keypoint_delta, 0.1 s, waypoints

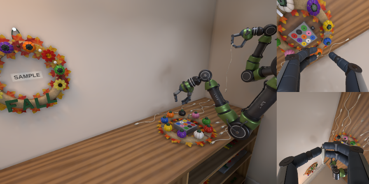R 739 27 1202, -66 67 33, 52 73 -44, 5, tips 0 -12 128, 12 10 129, -12 11 130. L 276 377 927, -24 92 30, -96 -27 6, 30, tips 0 24 145, 12 -23 147, -12 -23 146. Base. Camera 630, -1 31 95, 100 3 0

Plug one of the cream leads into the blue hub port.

R533501518502503498497496502t500507496i500494497m500491495 L499500500497499501506501499t500500500i500500500m500500500 B500500500
